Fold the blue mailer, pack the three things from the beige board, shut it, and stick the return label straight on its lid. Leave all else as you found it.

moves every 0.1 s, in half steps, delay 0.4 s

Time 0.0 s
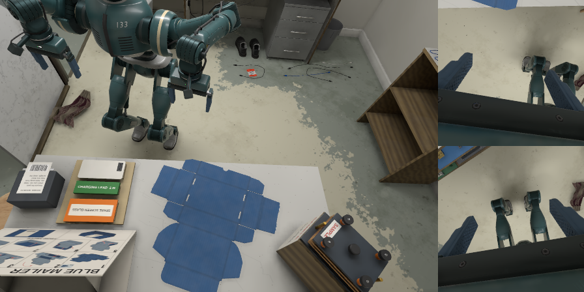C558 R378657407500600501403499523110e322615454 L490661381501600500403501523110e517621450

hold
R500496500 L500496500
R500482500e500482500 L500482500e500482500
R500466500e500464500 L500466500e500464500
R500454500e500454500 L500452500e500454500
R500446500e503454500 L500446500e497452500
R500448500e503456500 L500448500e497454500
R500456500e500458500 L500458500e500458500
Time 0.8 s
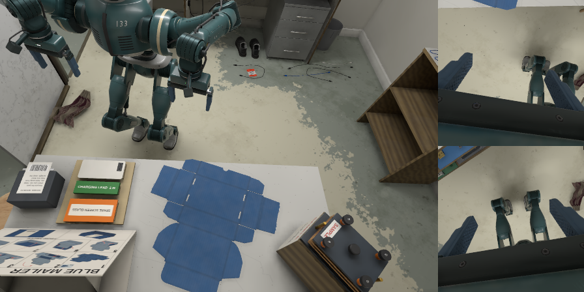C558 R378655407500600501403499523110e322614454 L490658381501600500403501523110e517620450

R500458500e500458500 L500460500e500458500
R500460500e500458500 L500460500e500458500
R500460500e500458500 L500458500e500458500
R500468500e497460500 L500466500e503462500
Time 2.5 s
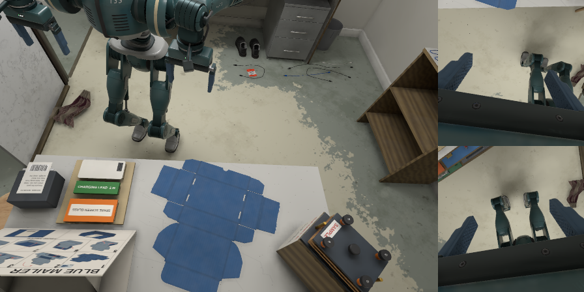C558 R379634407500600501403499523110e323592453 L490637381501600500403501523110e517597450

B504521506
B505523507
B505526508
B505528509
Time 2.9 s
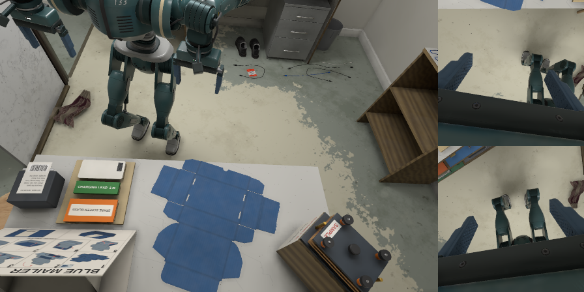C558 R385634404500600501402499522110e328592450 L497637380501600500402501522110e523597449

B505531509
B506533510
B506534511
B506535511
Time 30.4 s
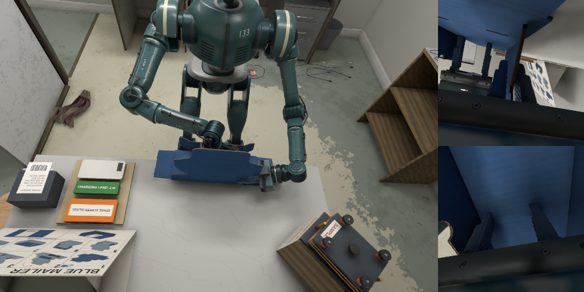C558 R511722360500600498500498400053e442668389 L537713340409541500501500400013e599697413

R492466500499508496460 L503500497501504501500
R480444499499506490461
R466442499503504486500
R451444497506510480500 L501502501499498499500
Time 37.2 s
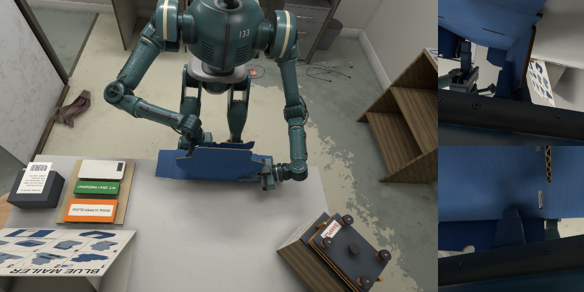C558 R504720369523597507403524498000e425674399 L539712341409541499501501400003e601698415

R438442489491502484500e432470539
R449412501491502487500e439458532
R470432506493502493500
R490476504
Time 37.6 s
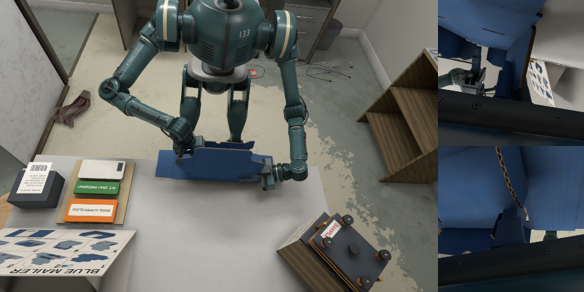C558 R496718362530595502405530499000e420673402 L539712341409541499501501400003e601698415

R500500500
hold
hold
R493502501497502497500
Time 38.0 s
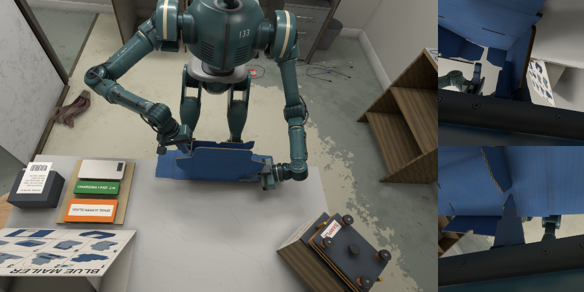C558 R487704362538593496407538498000e408667409 L539712341409541499501500400003e601698415

R457508507479512484500
R420512517462524467500
R403518522460524463500
R409524519469518466500
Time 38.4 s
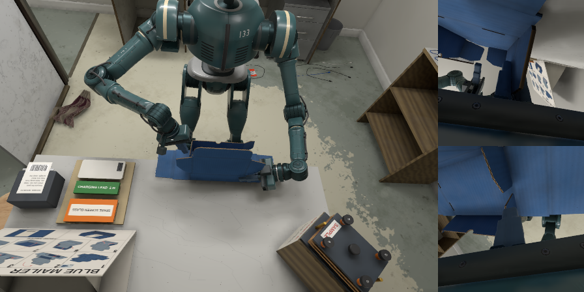C558 R487705362538592496407538498000e408667408 L539712341409541499501501400003e601698415

R413534512480512470500
R415544508490506471500
R426554500494504479500
R449564498496504484500
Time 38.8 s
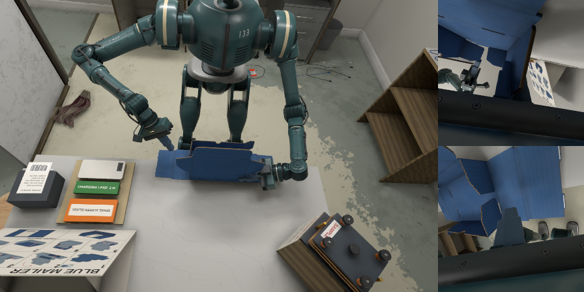C558 R471708366554579469417556500000e391663432 L539712341409541499501500400003e601698415

R501578501
R548584502e518558472
R551548502
R527502500
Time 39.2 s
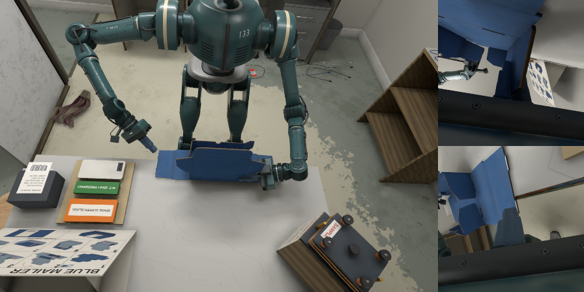C558 R454718366564565460429570499000e384654448 L539712341409541499501501400003e601698415

R511468500500500500500
R511452500500500497510
R513444493503496494507
R516442485506492495512
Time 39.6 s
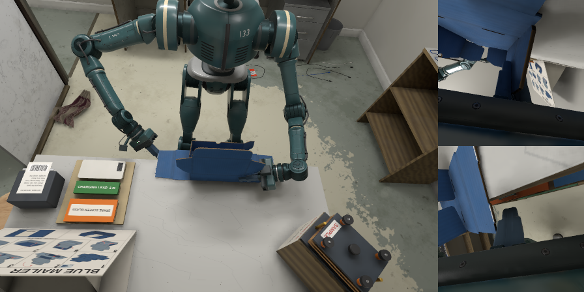C558 R461730367566564460430572499000e387662445 L539712341409541499502501400003e601698415

R521442470511486498500
R528444460518482499519
R537446455521480505500
R543452458518480511519
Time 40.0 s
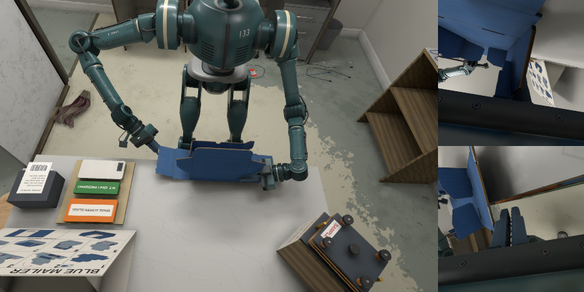C558 R463720366568563462432573499004e386659445 L539712341408540499502500400003e601698415

R542464469512486510500
R540480482507492504517
R541492492
R547498497501500499510
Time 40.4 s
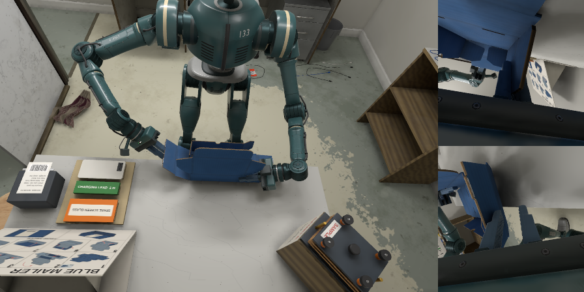C558 R470708358571567479431572500029e390663435 L539712341408540498502500400003e601698415

R550504500
R547506500
R538506500e515502478
R533504500e513504482
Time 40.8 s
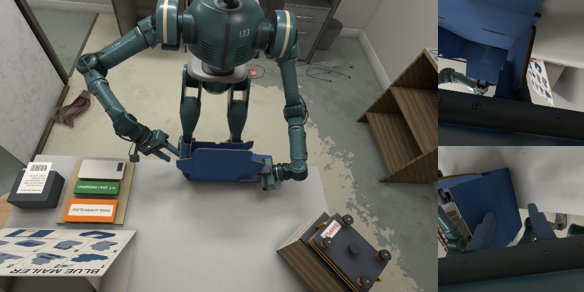C558 R479705354570570487429570499054e396666423 L539712341409541498502500400003e601698415

R533504500500500503500e515508484
R535506500498500504500e519508479
R535510500500500506500e518504478
R530516500500500508491
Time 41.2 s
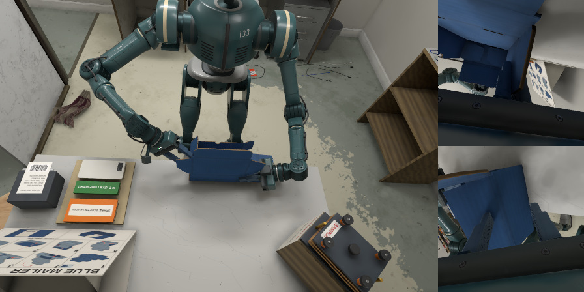C558 R487705355570570487429570499057e400668419 L539712341409541499502501400003e601698415

R521518499499502520500
R513516496496502531489
R506516492492506538500
R505520487486508541493
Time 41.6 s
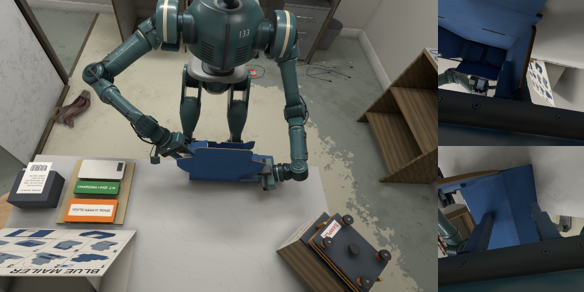C558 R494707355568573487427568499058e403669415 L539712341409541499501501400003e601698415

R501524486479510542500
R501524483474512540494
R501526483470510541500
R501526483467508541496
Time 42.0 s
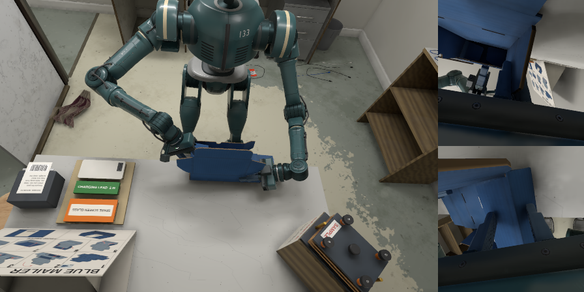C558 R496709354549585482413550499044e408668409 L539713341409541499502501400003e601698415

R499528484469506540500
R499528487470504536490
R495518491471502522490
R492512494471500507490
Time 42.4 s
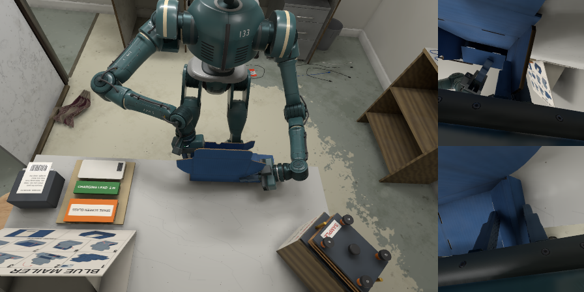C558 R496713351520591462402521499034e415666402 L539713341409541498502501400003e601698415

R487510495476500501490e487508512
R485508498480502502490
R487506498489502502490
R490506498496504501490
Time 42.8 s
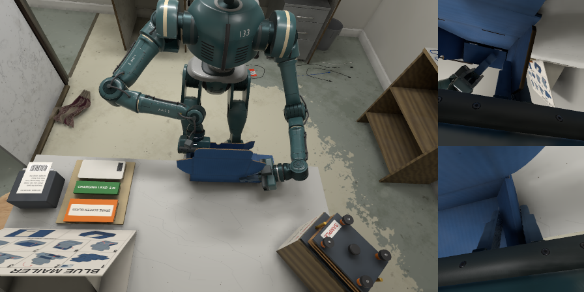C558 R495715349501582443400500499027e422668398 L539713341409541498502500400003e601698415

R493506496499504501490
R494506497500502503491
R497506497500502503492
R497506497500504503493
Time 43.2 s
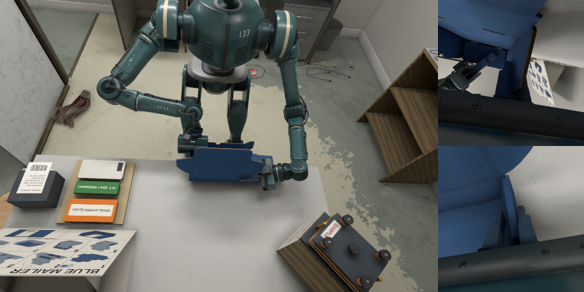C558 R494716349502575433400501498018e420669400 L539712341409540498502500400003e601698415

R500506497500504503494
R500506497500502503494
R500506497500502503494
hold
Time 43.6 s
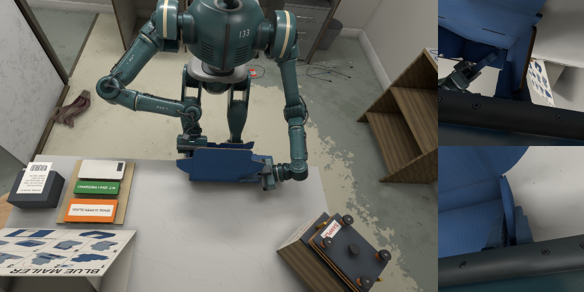C558 R493716349502574433400501498012e419669400 L539712341409540498502500400003e601698415

L497502503500502500511
R501506499
R500506500500502503495 L506498500
L530486500
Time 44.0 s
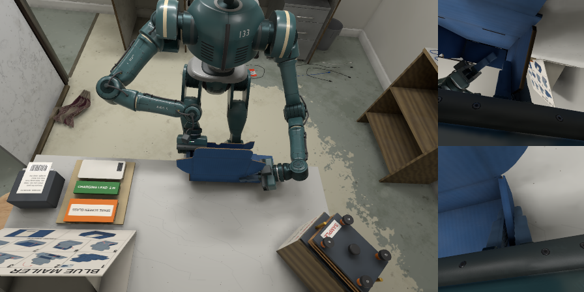C558 R493716349502575433400501498011e419669400 L539712341409540498502500400003e601698415

L552474500
L566470501
L567474498494502497486
L554484496472510488500
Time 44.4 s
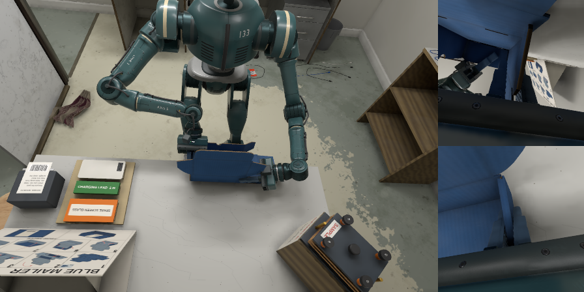C558 R493716349501574433400500498008e419669400 L540712341408540499501500400014e601698415

L535496497450520481500
L524502497437526476500
L516504496432528473500
L513502496429530473500
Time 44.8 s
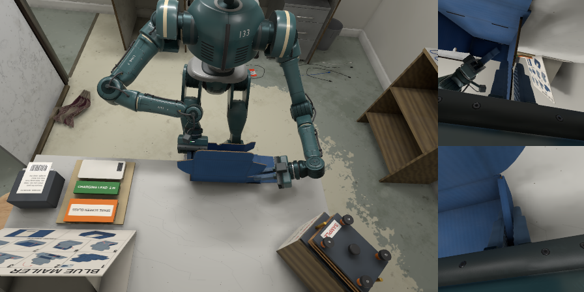C558 R493716349501574433400500499008e420669400 L553706341409542498500496400006e607695416

L512502495429530473500
L512502492429528473500
L509502492429528473500e523498522
L510502493430530472500
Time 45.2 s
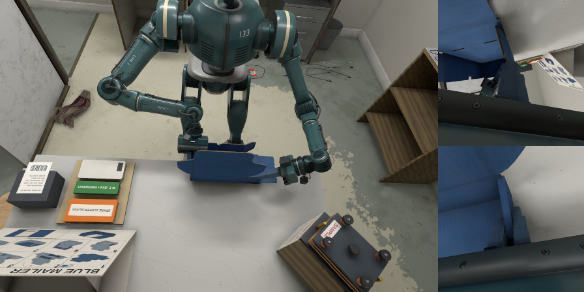C558 R494716349501574433400500499008e420670400 L558706341417556492477453415000e612693417

L509502492432528473500
L508504488437526476500
L497514479447522481500
L466546466471512489500
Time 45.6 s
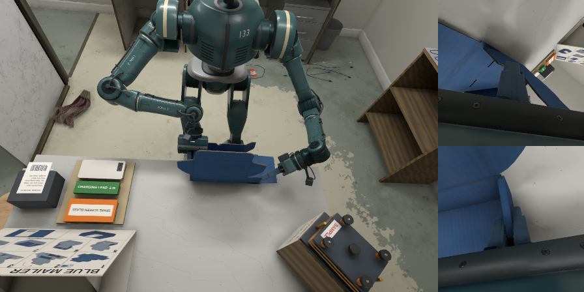C558 R493716349501574433400500499008e420669400 L560706339426564477450426456000e616693421

L449568474
L474546513500500497500
L507514554502498493500
L509498568499498487500
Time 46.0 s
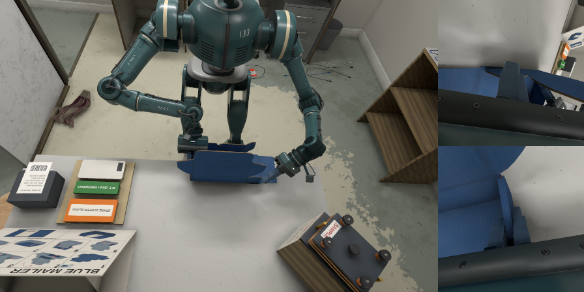C558 R493716349501574433400500499008e420669400 L560709336431562462433425498000e619694426

L491498563499498487500
L473500556501500486500
L460500545499500484500
L447500531499500484500
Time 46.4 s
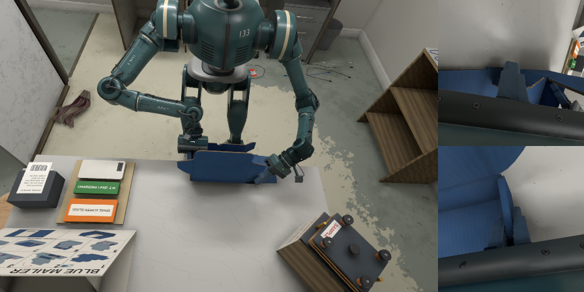C558 R493716349501574433400500499008e420669400 L556716341434565461430428499000e616698429

L439500516499500484500
L443498501501500486500
L452500490501500486500
L460502480499498487500
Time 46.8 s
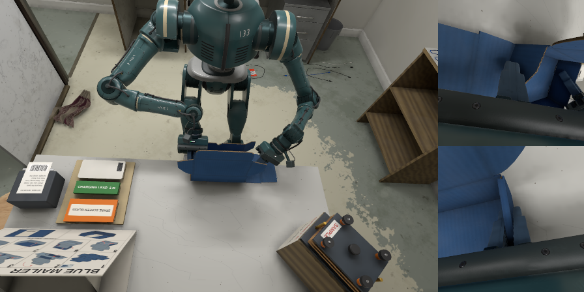C558 R494716349501574433400500498008e420669400 L550716352442571460423436500000e620699435

L464502473498498489500
L473502468499500490500
L481500468
L492500480
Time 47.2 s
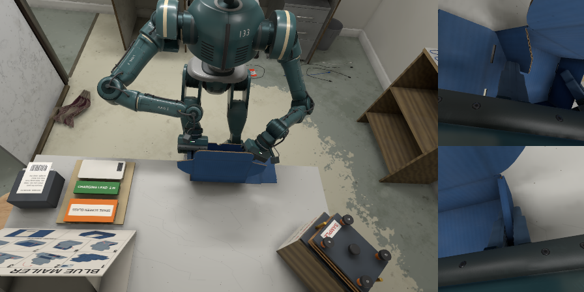C558 R493716349501574433400500499008e420669400 L539716351450577460416445499000e612700428

L503496500
L520486528500500506500
L539472542501500513500
L558460536502502520500
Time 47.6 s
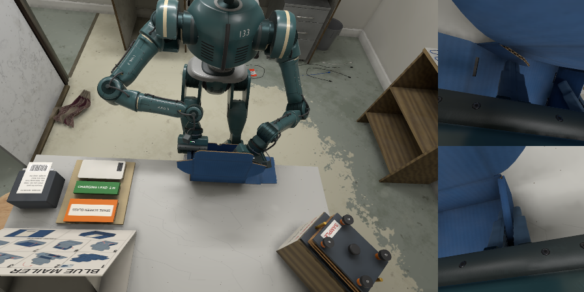C558 R493716349500575433400500499008e420669400 L533716345455579459413450499000e605700420

L564454528504502516500
L548458534510506499500
L525466550516510485500
L512478571519512482500
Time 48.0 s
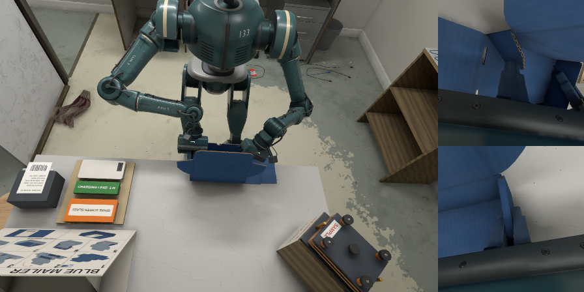C558 R493716349500574433400500499008e420669400 L539712351450576459417445499000e610700424

L508492597520514487500
L504508628521514494500
L497534634523512498500
L484582600516508499500
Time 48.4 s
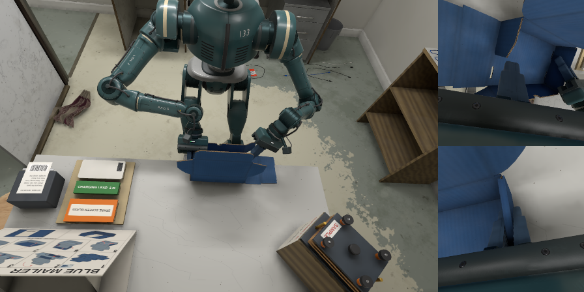C558 R493716349500575433400500499008e420669400 L548703360449580468416446499000e619695427

L488602549
L526566498
L555514460
L552494438503502497500
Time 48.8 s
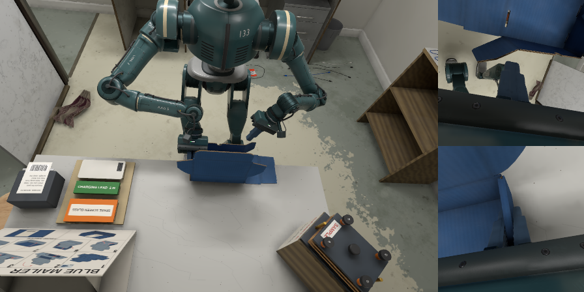C558 R493716349500574433400500499008e420669400 L548708385451586484413450499000e625694435

L529494432503502494500
L508498435506504489500
L491502443508504488500
L472504447509504486500
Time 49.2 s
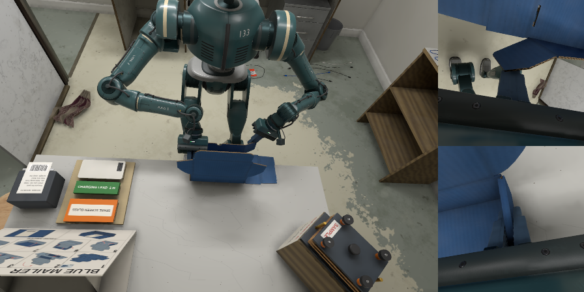C558 R493716349500574433400500499008e420669400 L554719383451586486413450499000e629694444

L459506453509504486500
L449506466509504486500
L446506480509502486500
L445506494509502486500
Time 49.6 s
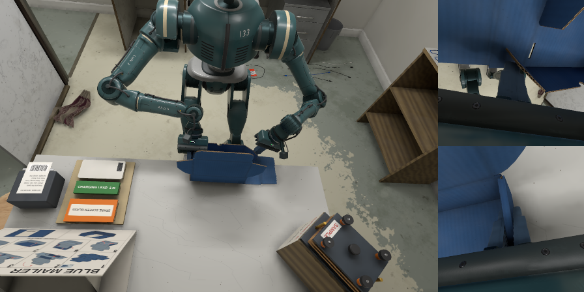C558 R493716349500575433400500500008e420669400 L555719370457590492410457499000e624693431

L449504507508502488500
L454504518506502489500
L462504527507502490500e477496481
L469506534507502493500e493490484
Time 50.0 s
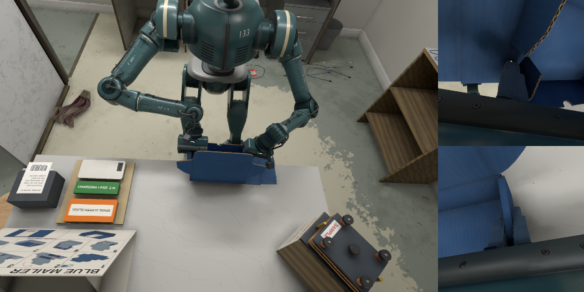C558 R493716349500575433400500500008e420669400 L544720364467594500406467499000e612693417

L479506533504502496500e505488490
L489504521e504492496
L500500503e509492497
L516498477498500504500e520486498
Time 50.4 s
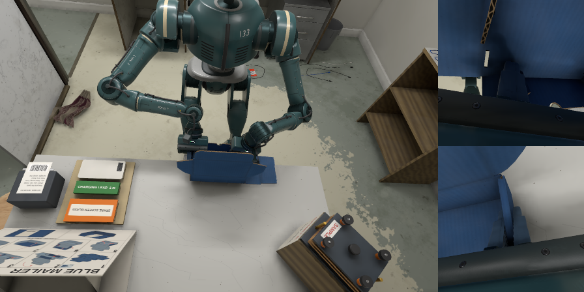C558 R493716349500574433400500499008e420669400 L535721368474597505403474499000e604693411

L535494459494498508500e532484505
L554486461491496514500
L562472475489496518500
L560434494490496515500
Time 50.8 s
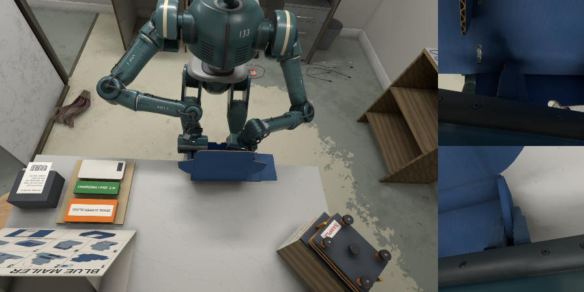C558 R494716349502575433400500497008e419669400 L533721371475597506403475500000e604691409

L548414505491496511500
L525442504
L507482502500500503500
hold
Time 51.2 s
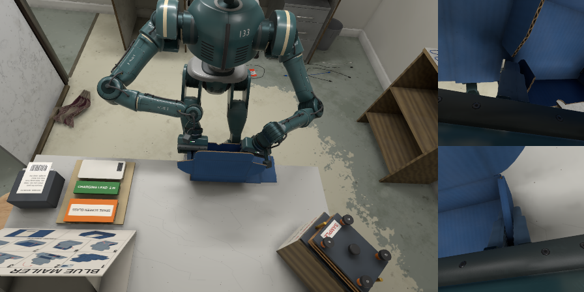C558 R493716349501575434400500498008e420669400 L545716364466594499406466499000e614688413

hold
hold
hold
L539506504483490514500
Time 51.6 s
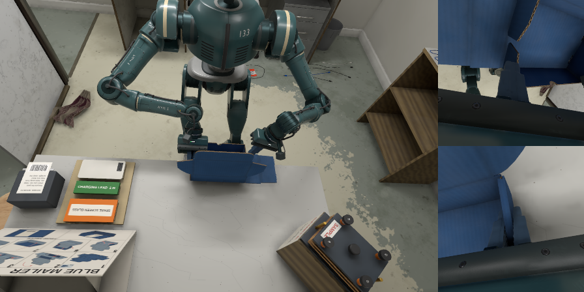C558 R493716349501575434400500499008e420669400 L549706365462592496408462499000e620684415

L577510510465480527500
R499504499 L599514515459478532500
L596520512465480533500e599442656
L593528509476484530500
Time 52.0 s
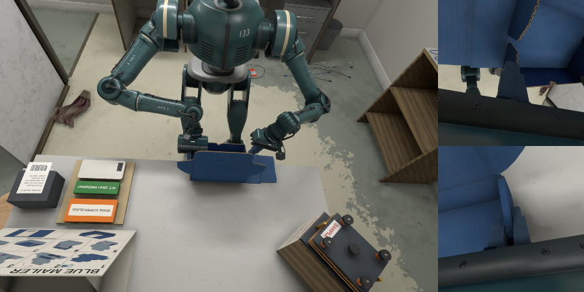C558 R493716349501575434400500499008e420669400 L550706365461592494408461499000e620684415

L590538506486490526500
L579550503491494522500
L564562501495496518500
L523576501497498511500
